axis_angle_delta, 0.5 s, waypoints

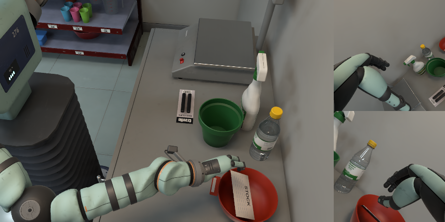R 710 -166 132, 53 36 -77, 79 13 60, 20, tips 13 23 104, 17 56 106, 3 56 105. L 518 163 567, 0 0 -100, -100 0 0, 81, tips 13 10 103, 18 -89 104, 3 -90 105. Camera 593 -580 820, -9 65 -76, 99 14 0

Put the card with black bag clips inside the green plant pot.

right position: -0.4 0.8 2.0; rotation: -0.52 0.83 -0.20 2.3; gripper: 3.8; thumb: 0.0 -1.1 0.0; index: 0.0 1.1 0.0; middle: 0.0 1.1 0.0
left position: 0.0 0.0 0.0
